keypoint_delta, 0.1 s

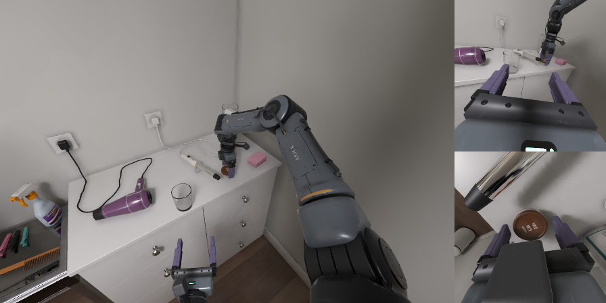R 4 635 684, 0 100 0, -32 0 95, 90. L -91 545 267, -7 0 100, 100 0 7, 84. Head -74 37. Camera 1508, 0 61 79, 100 0 0

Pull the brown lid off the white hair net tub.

R500500500491500528509500473 L500500500 E501500
